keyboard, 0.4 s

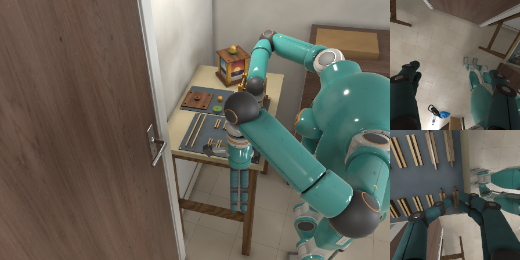R 202 1026 1127, 6 100 -2, 93 -7 -37, 13, tips 0 -15 145, 12 14 146, -12 14 147. L 70 694 582, 0 100 1, 7 -1 100, 126, tips 0 75 145, 12 -74 147, -12 -74 147. Base. Camera 1111, -4 66 75, 100 5 0

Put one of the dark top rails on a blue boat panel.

R> a4 f41 s21 q3 x1
